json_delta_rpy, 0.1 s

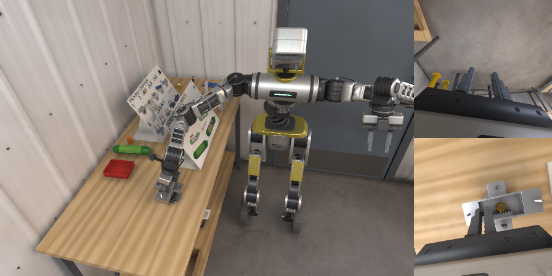R 546 -444 949, 0 -35 -94, -100 0 0, 7. L 426 332 1183, 31 9 -95, 10 99 13, 39. Base. Camera 1282 7 1883, -73 -24 -63, -25 97 -7

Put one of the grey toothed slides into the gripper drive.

{"right": {"rotation": {"roll": -0.2, "pitch": -0.1, "yaw": 0.0}, "grip": 0.25}}
